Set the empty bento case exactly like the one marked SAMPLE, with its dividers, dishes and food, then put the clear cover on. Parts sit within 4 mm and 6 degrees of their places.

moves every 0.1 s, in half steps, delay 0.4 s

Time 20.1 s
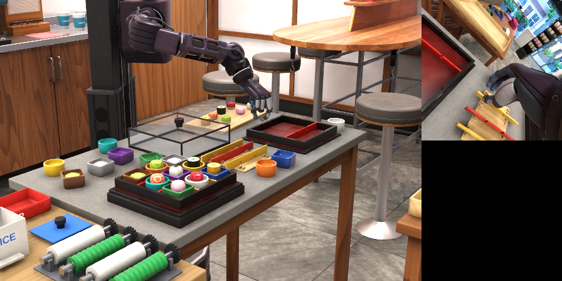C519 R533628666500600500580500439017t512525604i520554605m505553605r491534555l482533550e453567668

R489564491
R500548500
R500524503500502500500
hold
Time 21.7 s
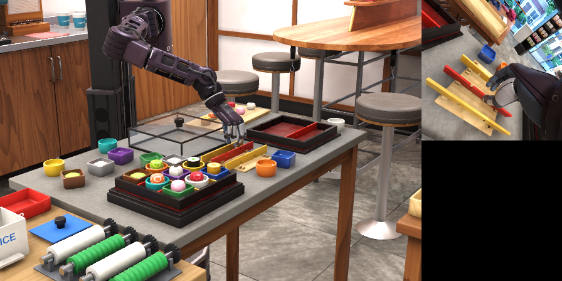C519 R515643652500600500578500438017t512525604i520554605m505553605r491534555l482533550e434572667

R498528501
R498534501
R501530502
R501518502
R500508503
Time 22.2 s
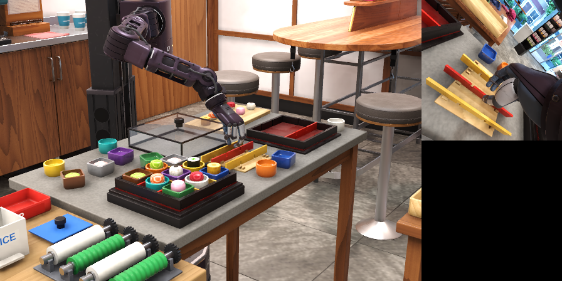C519 R515644652500600500578500438017t512525604i520554605m505553605r491534555l482533550e435572667

hold
hold
hold
Rt500505500i500496500m500495500
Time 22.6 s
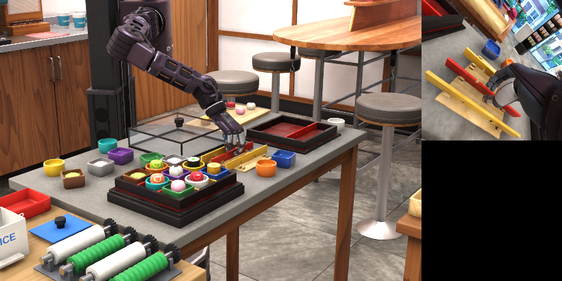C519 R515650652500600500578500438017t512525604i520554605m505553605r491534555l482533550e437573667

hold
Rt500505500i500496500m500494500
Rt500505500i500496500m500494500
Rt500504500i500496500m500494500
Ri500495500m500499499
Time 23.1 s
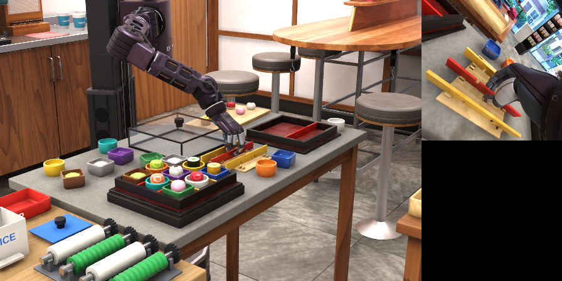C519 R515650652500600500578500438012t512527605i520552605m505551606r491534555l482533550e438573667

Rt500500499i500495500
Ri500495500
Rt501509497i499498498m500494498
Rt502517495i498495497m499492497r500500498l501501498
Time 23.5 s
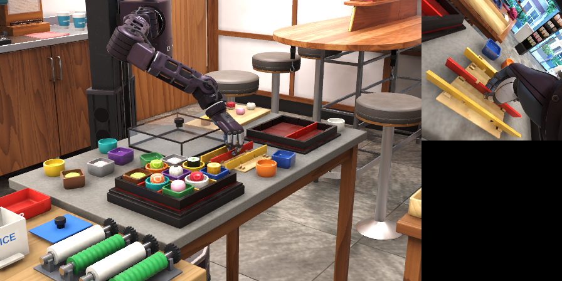C519 R515649652500600500578500438003t512531605i520547605m505546606r491534555l482533550e438573667

Rt502521492i498493496m499490496
Rt502519493r500500498
R500490503t502517493m499489495r500500498l500500498
R501476502r500500498
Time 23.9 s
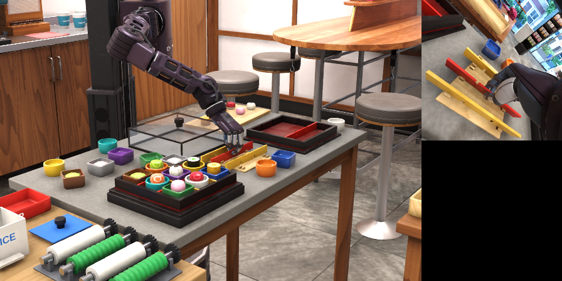C519 R515650652500600500578500438001t513531604i520545605m506545605r491534555l482533550e438573667

R508460512r500500498l500500498
R522446531501500502500
R546448558r500500498l500501498
R568464584500500503500
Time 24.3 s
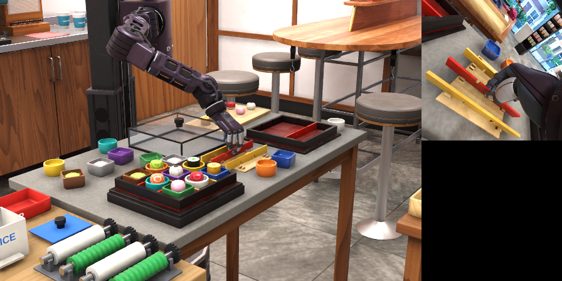C519 R515648652500600500578500438000t513533604i520545605m505545606r491534552l482534547e437573667

R581484602501500504500
R585496607m500490494r500501498l500501498
R586500608
R585500609501500502500e620494528
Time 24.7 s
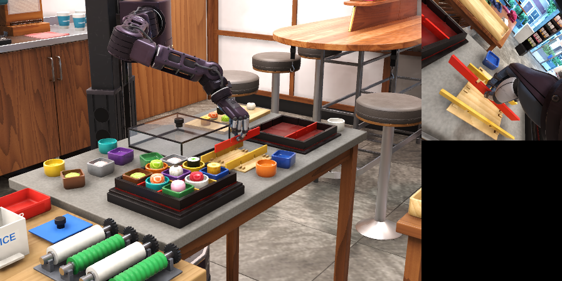C519 R521639659500600500578500438000t513533604i520546605m504544606r492534550l482534545e438572667

R583500608504500502500e618494538
R582498606t501517493r500501499e614494546
R575500599501500502500e603498551
R565502584501500502500
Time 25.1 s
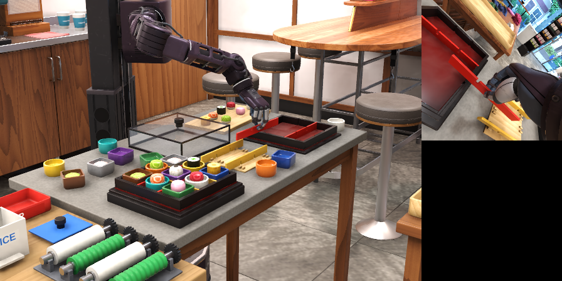C519 R538638680498600501578502438000t513533604i520546605m506544605r492535548l481535543e458570669

R547506563
R530508540
R514508522
hold
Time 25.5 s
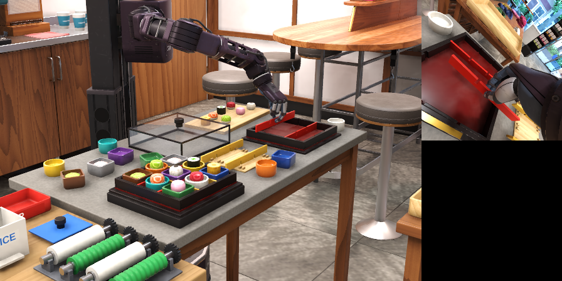C519 R553639700496600503578505438000t513533604i520546605m506544605r492536547l481535543e481569677

hold
hold
hold
hold
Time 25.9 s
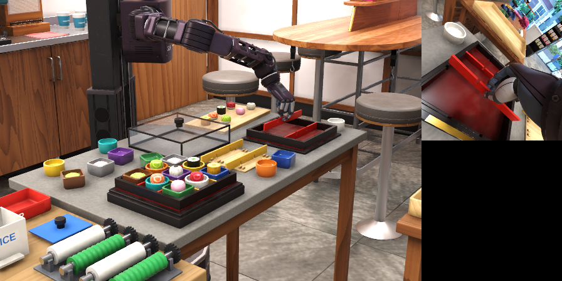C519 R559640707496600503578505438000t513533604i520546605m506544605r492536547l481535543e490570684

hold
R497498500
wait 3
R500498503498498501500t500517494m498489494
R500502503498492504500
R501506502498484507500
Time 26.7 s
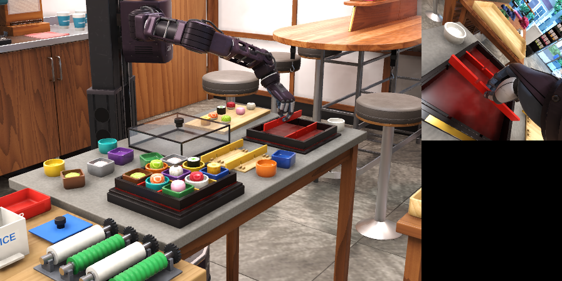C519 R559640707496600503578505438000t513533604i520546605m506544605r492536547l481535543e490570684

R500508500498486504500
R500506500
R500504500
R500504500
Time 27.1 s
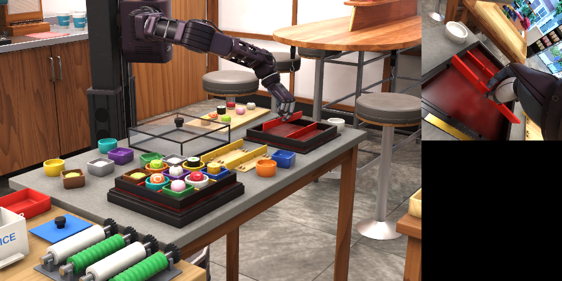C519 R559641707494600503580506440000t512532605i520546605m502543605r492536547l481535543e490570684

R501504502499500498500t500518493
R501506502497500497500
R497508503492500491500
R494512505488500486500
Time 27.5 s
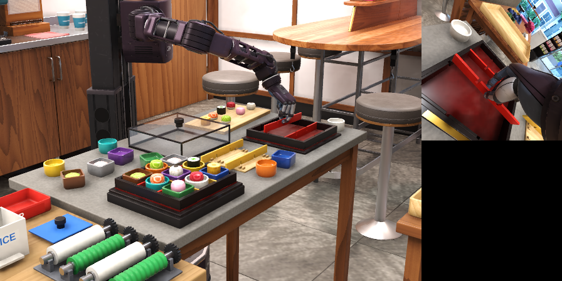C519 R559642707493600502583507444000t512532605i519546605m501543605r492536547l481535543e490571684

R501500502501500502500
Rt499518493m503490494
hold
hold
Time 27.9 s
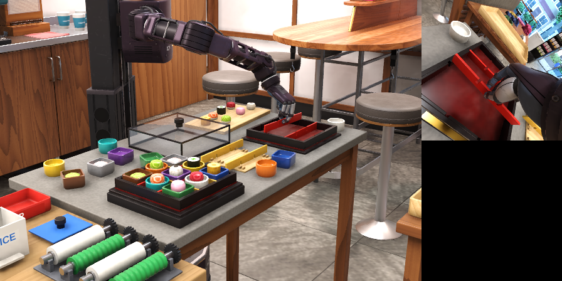C519 R559642707497600499583502444000t512532605i519545605m502543605r492536547l481535543e490571684

hold
hold
R498494501
R498488501t498518493
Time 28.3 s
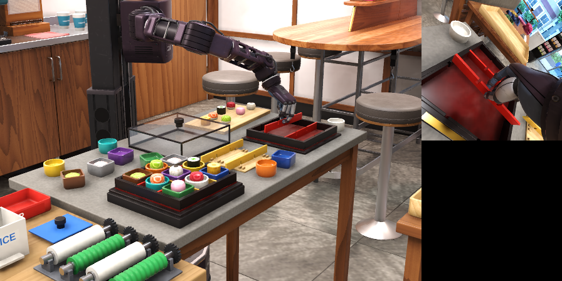C519 R560642706495600501583504444000t512532605i519545605m501542604r492536547l481535543e490571684

R498488501
hold
R500496503
hold
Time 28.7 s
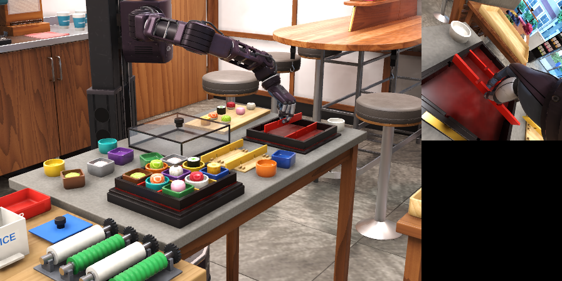C519 R560642706495600500583504444000t512532605i519545605m501542604r492536547l481535543e490571684

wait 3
R498502501508492506500t497518492i498491496
R500506503515486511500
R500508503512488508500
R500506503
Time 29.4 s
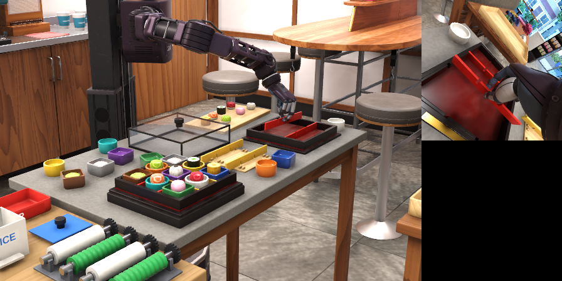C519 R560641706495600500583504444000t512532605i519545605m501542604r492536547l481535543e490571684

R500504500
R500502500
R500504500499500498500
R500504500497500497500
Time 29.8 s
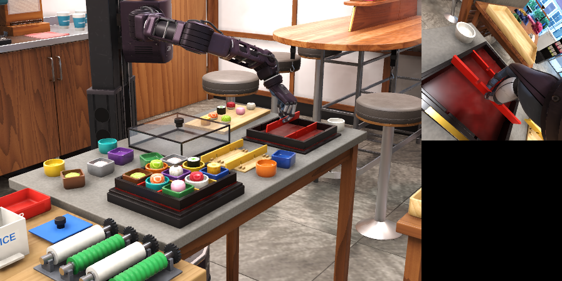C519 R560642707490599507586512450000t511531605i519545605m501542604r492536547l481535543e489571683

R497506503492500491500
R492508507488500486500
R494510505491500487500
R495510504
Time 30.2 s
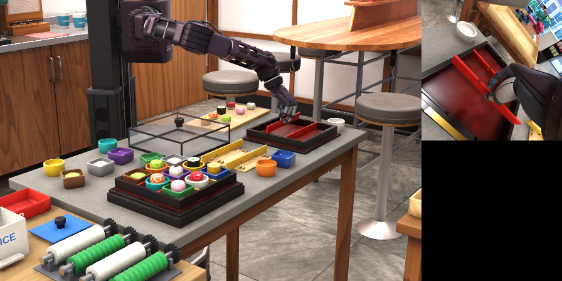C519 R560643707490599507586512451000t511531605i519545605m501542604r492536547l481535543e489571683

R497510503
R500510503
R500510503
R498510501
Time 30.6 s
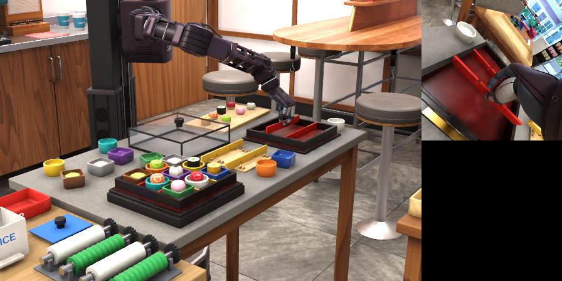C519 R560644707497600501587503450000t511531605i519545605m501542604r492536547l481535543e488573683

R498508501
R498508501
hold
hold
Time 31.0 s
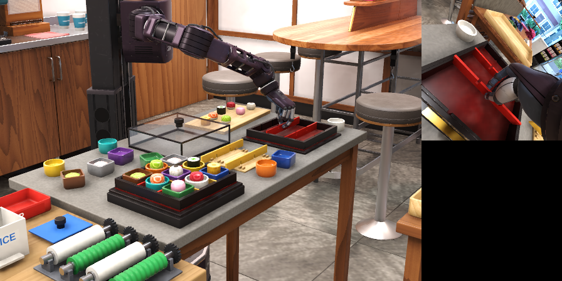C519 R560647707498600501587502450000t511531605i519545605m501542604r492536547l481535543e488574683

hold
hold
Rt497514495i499494498m503492496
Rt499505499i500498500m501497499
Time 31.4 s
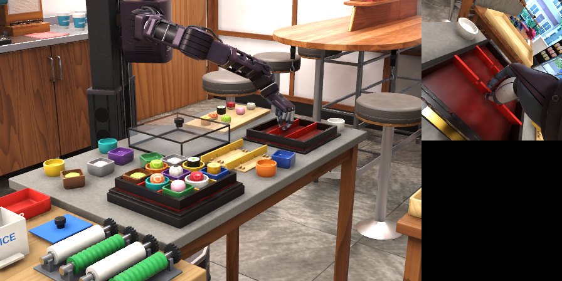C519 R559648707498600501587502450000t511531605i519545605m501542604r492536547l481535543e489575683

Rt500499500i500501500m499501500
Rt500497500i500503500m497502500
Rt500495500i500505500m498505500
Rt500494499i500508500m499509500r500499504l500499503
Rt501496499i501505500m501508500r500499503
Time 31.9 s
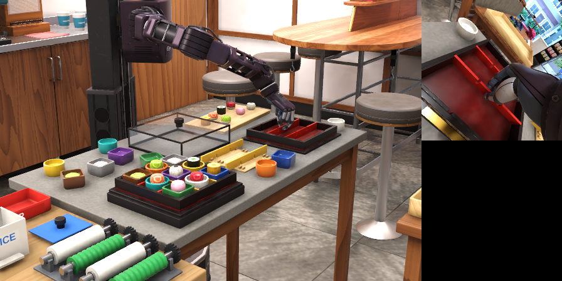C519 R559648707498600501587502450001t511530605i519545605m503543605r492536547l481535543e489575683

Rt501499499m503505500r500498506l501498505
R500496503m504502500r500500503l500500503
R500484503t501501500r500500503l500500501
R496468498r500500502l500500501e495476494
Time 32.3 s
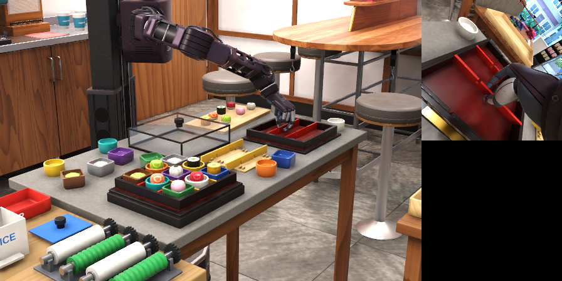C519 R559648707498600501587502450014t511525605i519552605m500550605r492535549l481535544e489575683

R481456472500502500500r500499502
R466454442499504498500l501499502
R448468410499508498500r500500501
R440482391499508498500
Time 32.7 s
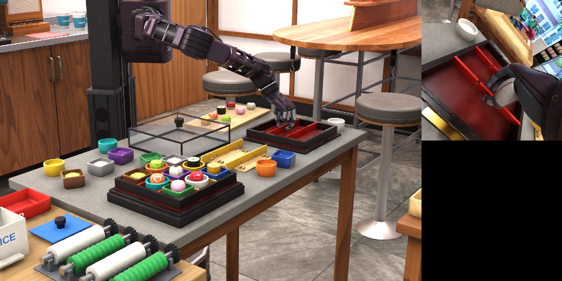C519 R560647707498600501587502450016t512525604i520553605m504553605r492535553l481534548e489575683

R435494382500508500500
R435496382500508500500e409498465
R433498383499508498500e410498472
R433498383497508500500e418498479
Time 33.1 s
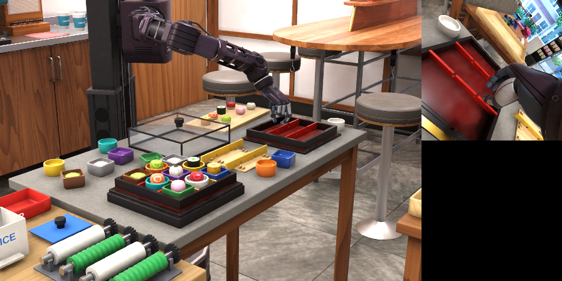C519 R552640694499600500585501447015t513525604i520553605m505553605r492534555l482533549e479570677

R433500383497510500500
R437500388499510498500
R444504403500508500500
R455508420500506500500
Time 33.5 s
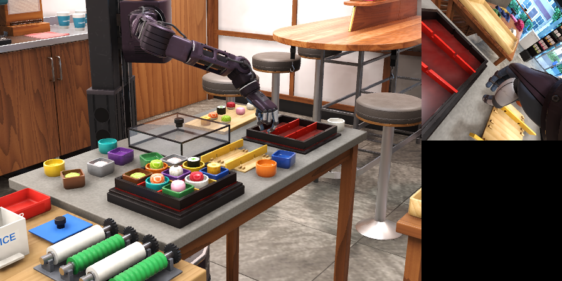C519 R540639670500600500582500443015t513525604i520553605m505553605r492534555l482533550e461570669

R471512448
R484516472
R494512490
hold
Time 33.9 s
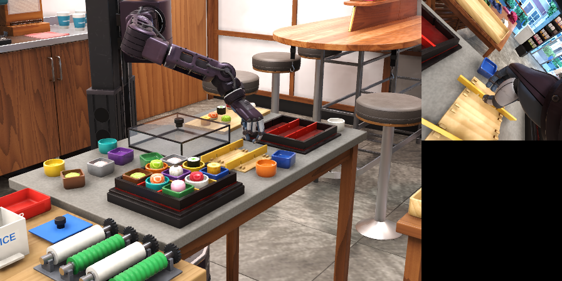C519 R528640649500600500579500438015t513525604i520553605m505553605r492534555l482533550e447571667

hold
hold
hold
hold
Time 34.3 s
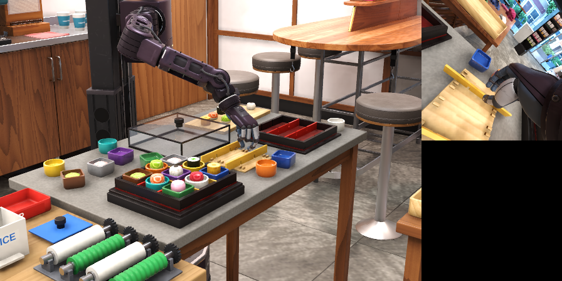C519 R525642643500600500578500438015t513525604i520553605m505553605r492534555l482533550e445572667

R503500503
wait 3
R500514503
R500528503
R500536503
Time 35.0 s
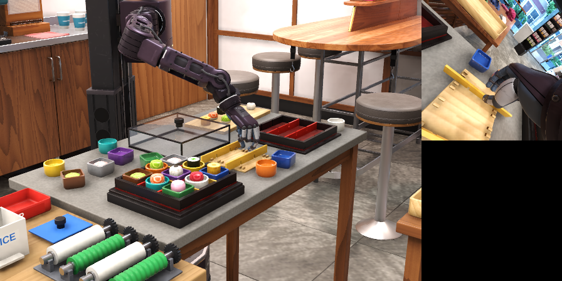C519 R525643643500600500578500437015t513525604i520553605m505553605r492534555l482533550e445572667

R500530503
R500518503
R500506503
hold
hold
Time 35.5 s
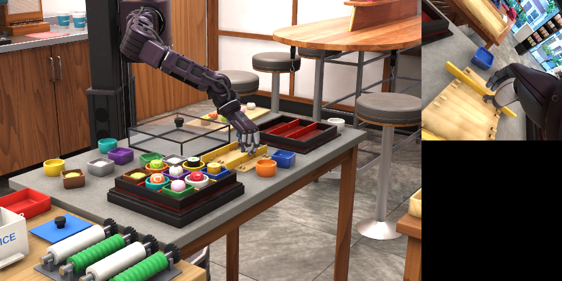C519 R525647643500600500578500437015t513525604i520553605m505553605r492534555l482533550e447572667

Rt500504500i500496500m501496500
hold
Rt500504500i500496500m500496500
Rt500503500i500495500m500496500
Rt500503500i500495500m500496500
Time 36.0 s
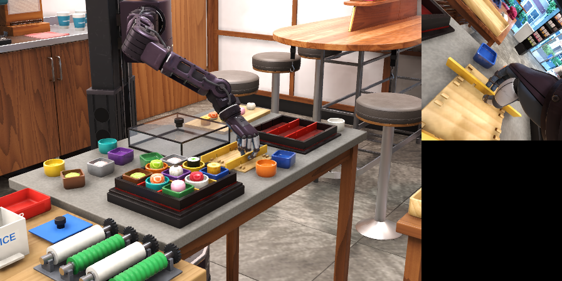C519 R525650643500600500578500437015t513525604i520553605m505553605r492534555l482533550e448573667

Rt500503500i500495500m500496500
Rt500501500i500498500m500496500
Rm500499500
Rt501508497i499496498m500498498r500500499
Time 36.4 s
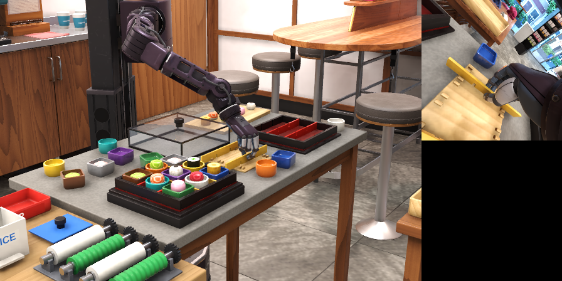C519 R525650643500600500578500437006t513530604i520548605m505548605r492534555l482533550e448573667

Rt501515495i498493497m499495497r500500497l500500498
R500498503t502518493i498491496m499493496
R500484503l501500498
R501468504m500492496r500500498l501501498
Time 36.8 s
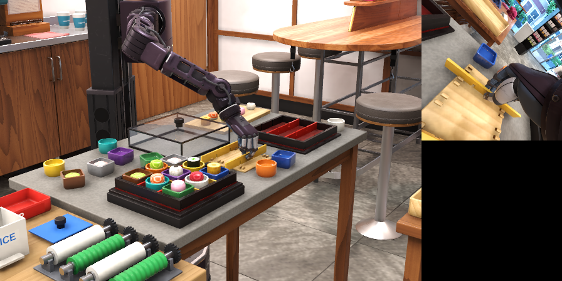C519 R525649643500600500578500437003t513530605i520545606m505545605r492534555l482533550e448573667

R509446516498490501500r500500498
R522436534498478501500r500500498l500500498
R545446567498456501500
R564470592498438501500r500500498l500500498e535486501
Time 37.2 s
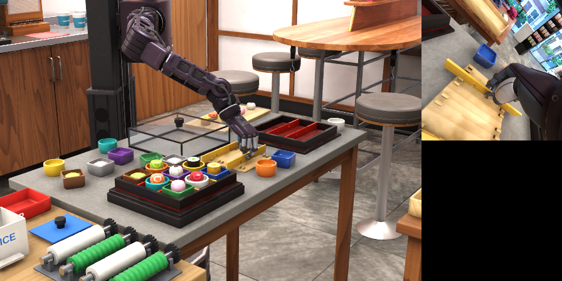C519 R525649643500600500578500437000t513532604i520545605m505545605r492534553l482533548e448573667

R575488607498426501500e556488504
R579496612500422503500e570490508
R577500613500422503500r500501498l500501499e578496514
R576498609500424503500e588498522
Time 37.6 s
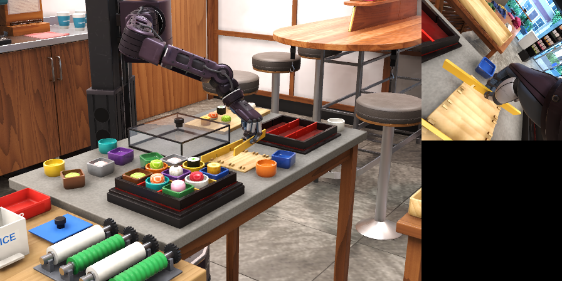C519 R529638650499600499586500450000t513532604i520544605m506545605r492534550l482533545e446571667

R575498610500424503500e592504529
R576500612500424503500
R575500610500424503500r499501499l500501499
R571502606500428503500
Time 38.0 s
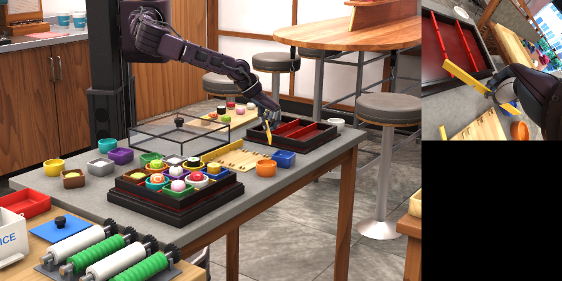C519 R544637671498600498600502499000t513532604i520544605m506545605r492534549l482534544e460569669

R562504592500436503500
R548508577500448503500
R531514550500466500500
R515516529500482500500
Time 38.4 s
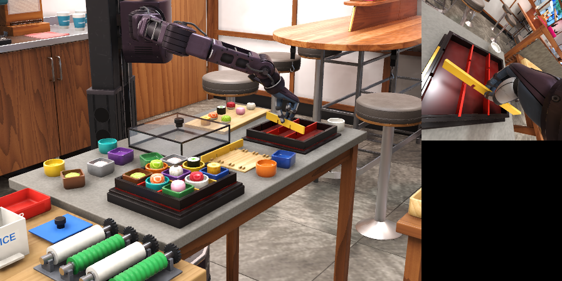C519 R560637692497600496588504548000t513532604i520544605m506545605r492535547l482535543e479571676

R504510510
R500504503499498498500
hold
hold
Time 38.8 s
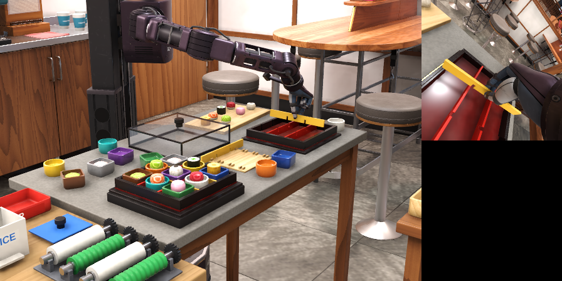C519 R570639707496600496565506576000t513532604i520544605m506545605r491536547l482535542e494577688

R498498501500500500500
hold
hold
R498500504500504500500
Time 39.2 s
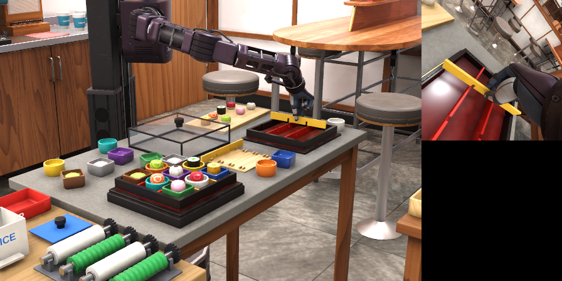C519 R571641708497600495562506578000t513532604i520544605m506545605r491536547l482535542e496579690

R500502503498510501500
R500504503497512500500t503516494m498491496r500501500
R500506503
R500506503e501496502
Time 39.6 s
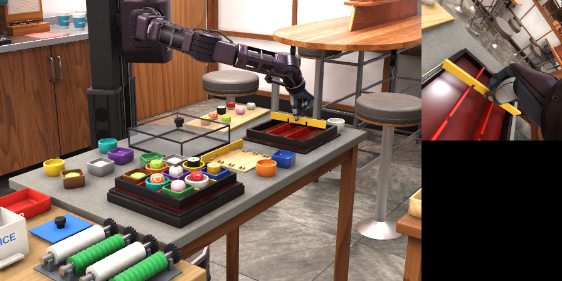C519 R571641708497600495562505578000t513532604i520544605m506545605r491536547l482535542e496579690

R500504503
R501502504
R500504506502500499500
R497506503506500495500
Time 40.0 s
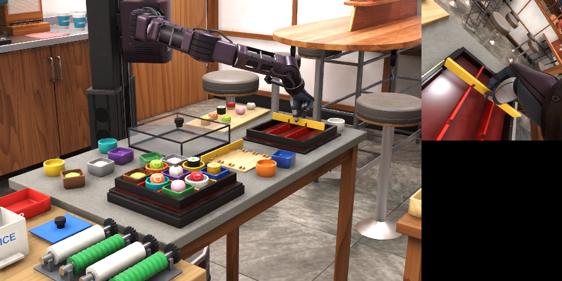C519 R571642708497600494567506574000t513532604i520544605m505545605r491536547l482535542e495579689

R494510500513500491500
R493514495515500490500
R500500503498500501500
hold
